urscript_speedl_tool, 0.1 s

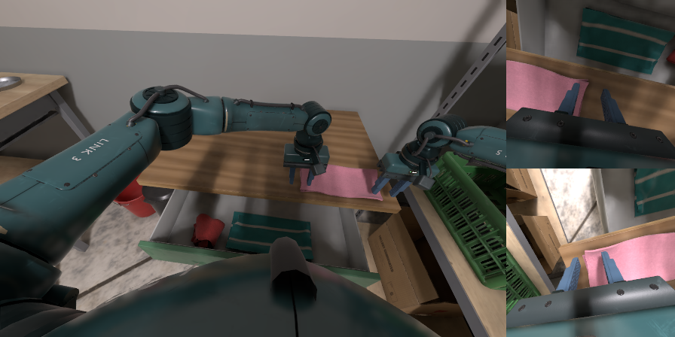R 379 445 324, -5 100 0, -99 -5 15, 40. L 142 443 362, 4 100 -3, -99 5 14, 40. Base. Camera 1295, 0 73 68, 100 0 0

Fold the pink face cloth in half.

speedl(in_tool([-0.016, -0.027, 0.008, 0.00, 0.00, 0.00]), a=5) # right
rq_move(162) # right
speedl(in_tool([-0.012, -0.034, 0.011, 0.00, 0.00, 0.00]), a=5) # left
rq_move(161) # left
set_base([0.000, 0.000, 0.00])
